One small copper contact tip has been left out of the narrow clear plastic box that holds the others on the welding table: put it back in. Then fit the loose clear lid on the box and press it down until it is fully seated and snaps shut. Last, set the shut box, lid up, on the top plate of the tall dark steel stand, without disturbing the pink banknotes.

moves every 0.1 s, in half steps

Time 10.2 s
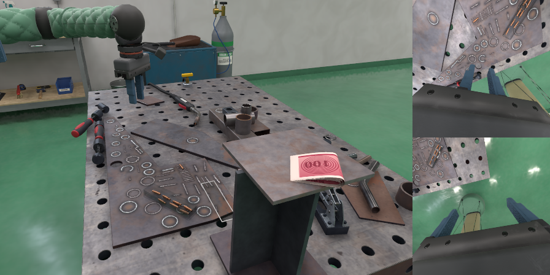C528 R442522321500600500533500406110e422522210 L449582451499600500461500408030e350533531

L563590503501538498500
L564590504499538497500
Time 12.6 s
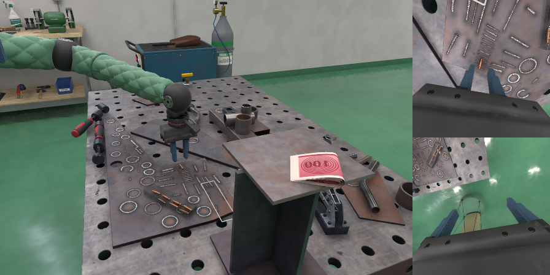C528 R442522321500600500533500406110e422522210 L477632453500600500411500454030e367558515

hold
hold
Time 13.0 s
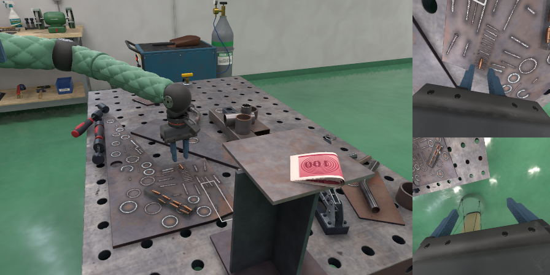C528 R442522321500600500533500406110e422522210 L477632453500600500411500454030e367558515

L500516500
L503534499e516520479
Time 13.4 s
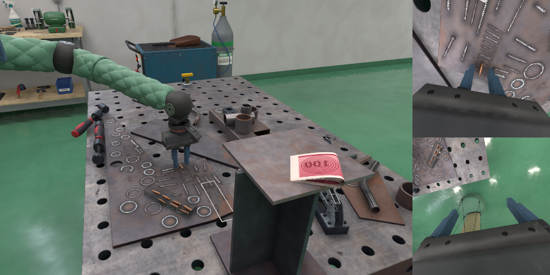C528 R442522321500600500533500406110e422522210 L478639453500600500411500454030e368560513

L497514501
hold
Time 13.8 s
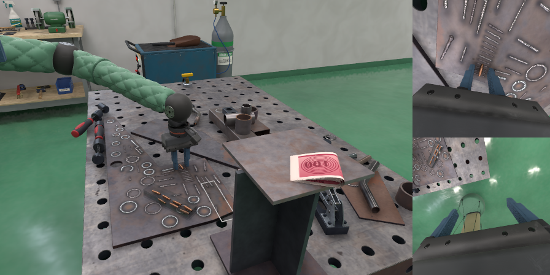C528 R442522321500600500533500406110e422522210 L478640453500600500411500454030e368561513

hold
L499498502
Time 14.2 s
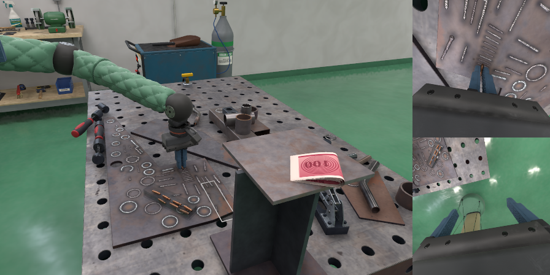C528 R442522321500600500533500406110e422522210 L478640453500600500411500454007e368561513

hold
hold
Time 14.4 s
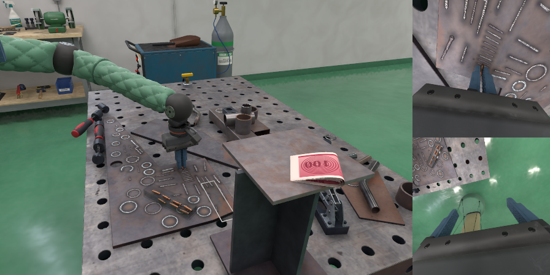C528 R442522321500600500533500406110e422522210 L478640453500600500411500454007e368561513

L497470501500494500500
L495442497500488500500
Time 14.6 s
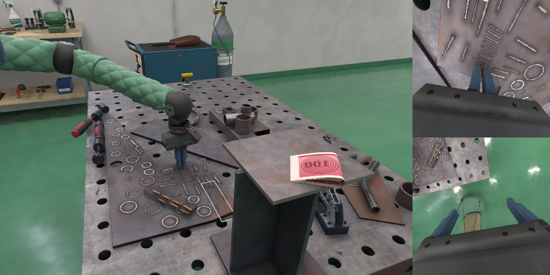C528 R442522322500600500533500406110e422522210 L478637453500600500412500452007e368560513

L487424474500478500500
R495496501 L472432445500472500500
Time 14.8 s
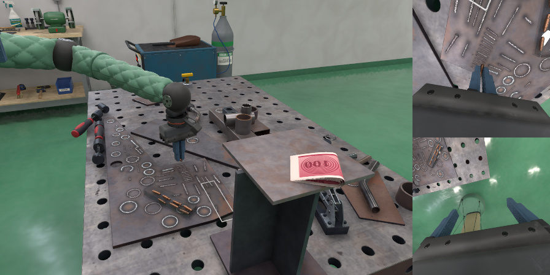C528 R442522322500600500533500406110e422522210 L476629449500600500417500444007e368558514

L460456420500470500500e517494487
L452480406500470500500e520504481
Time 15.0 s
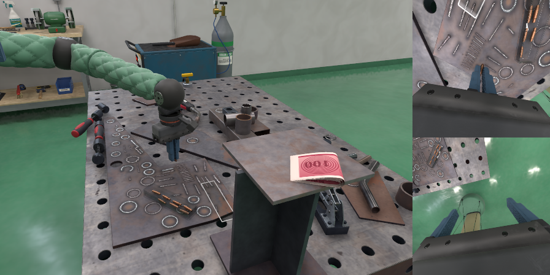C528 R442522321500600500533500406110e422522210 L472626441500600501424501435007e369556514

L451496401499470502500e524516474
L451502401499472502500e523524472
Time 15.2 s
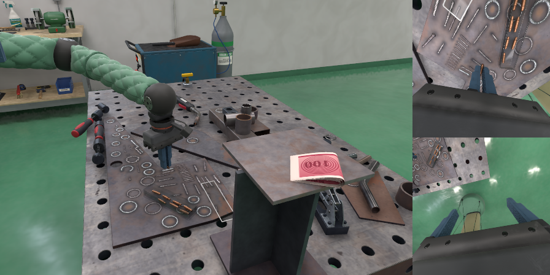C528 R442522321500600500533500406110e422522210 L467626430500600500431500428007e370557512

L458508416500476500500e524524470
L464514429498480499500
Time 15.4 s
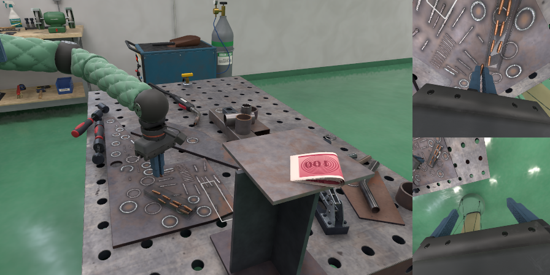C528 R442522322500600500533500406110e422522211 L463627421500600501437501422007e372559510

L476516454498484499500
L484518475500490500500
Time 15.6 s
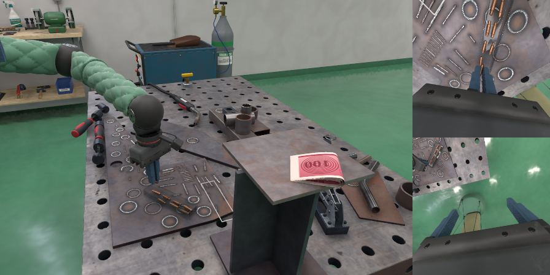C528 R442522322500600500533500406110e423522211 L461629417500600500442501419007e373561508

L493512489499496502500
hold
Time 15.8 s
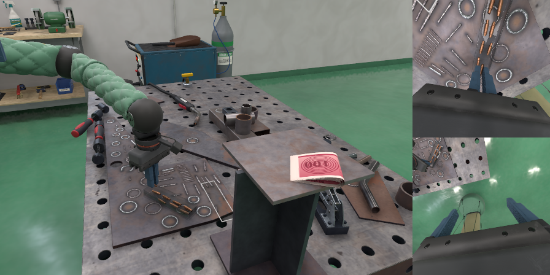C528 R442522322500600500533500406110e423522211 L460631416499600500443500418007e373563507

hold
hold
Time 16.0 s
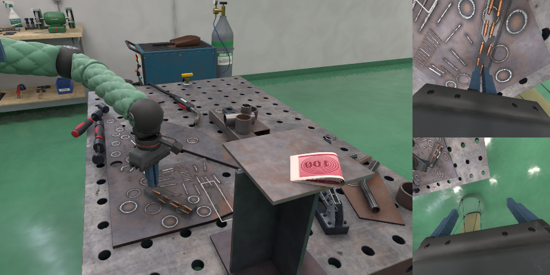C528 R442522321500600500533500406110e422522211 L460630416499600500443500418007e374563507

L496508502
L497518501
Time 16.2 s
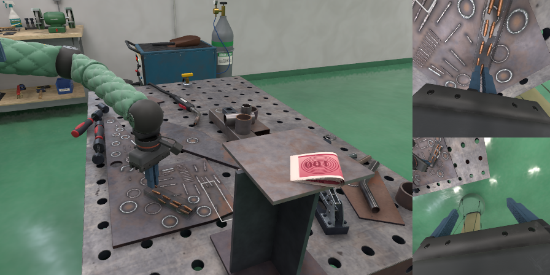C528 R442522321500600500533500406110e422522211 L460632416499600500442500418007e373563507

L497524501
L497520501
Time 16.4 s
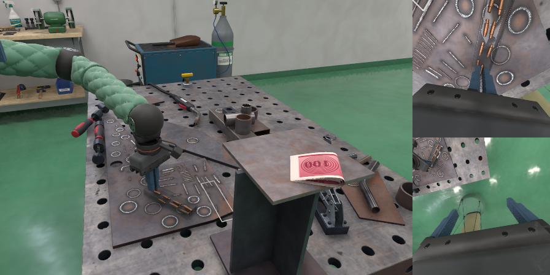C528 R442522322500600500533500406110e422522211 L460635416499600500442500418007e373565507

L497518501
L497514501501500498514
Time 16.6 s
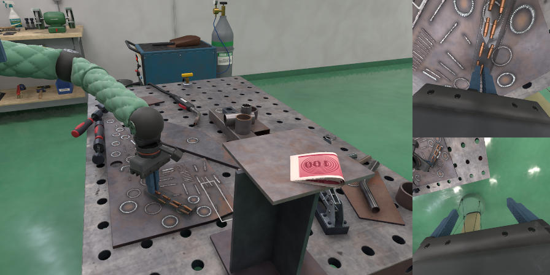C528 R442522322500600500533500406110e422522211 L460637416499600500442500418007e373566507

L499508502501500498504
hold
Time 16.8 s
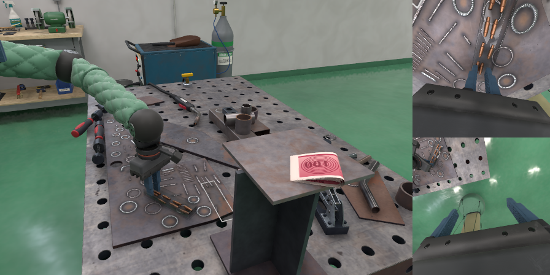C528 R442522322500600500533500406110e422522211 L460637416500600500442500418011e373566507

hold
hold
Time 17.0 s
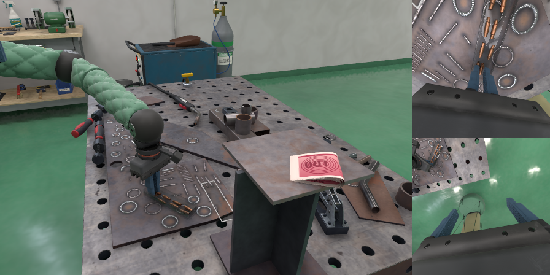C528 R442522322500600500533500406110e422522211 L460638416500600500442500418011e373566506

hold
hold
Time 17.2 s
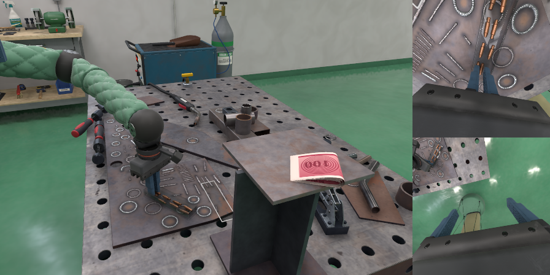C528 R442522322500600500533500406110e422522211 L460638416500600500442500418011e373566506

hold
L497472501
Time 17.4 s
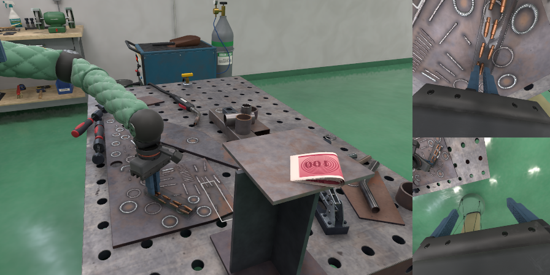C528 R442522322500600500533500406110e422522211 L460637416500600500442500418011e373566507

L502446501500506500540e511478497
L524436498500518500540e527466485
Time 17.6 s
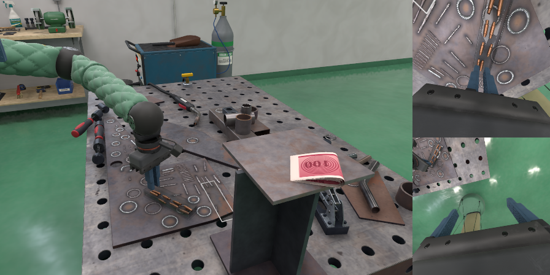C528 R442522322500600500533500406110e422522211 L461631416500600500440500420011e373564507

L549448495500528500540e540470470
L577468493500534500540e550482453
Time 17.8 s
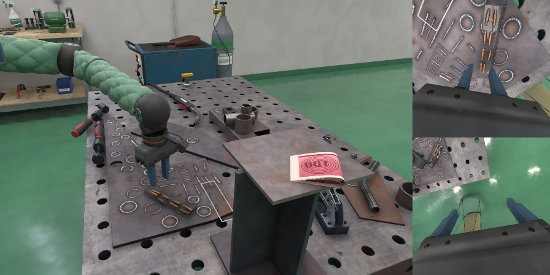C528 R442522321500600500533500406110e422522211 L467626415500600500431500427046e377560505

L595486492500534500525e559488437
L602496491500534500500e562492427
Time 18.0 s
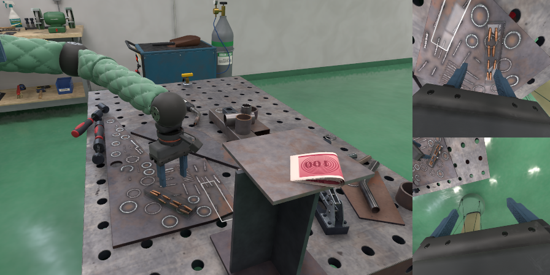C528 R442522321500600500533500406110e422522211 L478626414500600500423500437061e382558500

L603498492500534500500e561494422
L599498492499532497500e557498420
